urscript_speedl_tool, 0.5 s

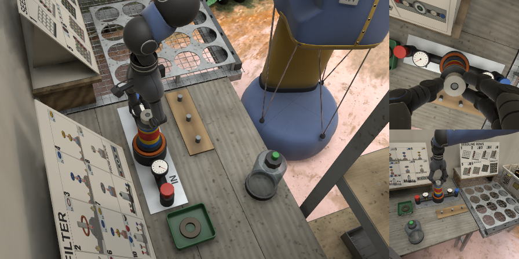R -68 784 579, 1 100 0, -56 0 83, 30, tips 0 -28 178, 15 24 178, -15 25 178. Base. Camera 981, 6 82 56, 100 -7 0

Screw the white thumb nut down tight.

speedl(in_tool([-0.001, -0.001, 0.001, 0.00, 0.01, 1.74]), a=5)
rq_move(233)
set_thumb([0.000, 0.022, -0.009])
set_index([0.000, -0.016, -0.006])
set_middle([0.000, -0.016, -0.004])
set_base([0.000, 0.000, 0.000])
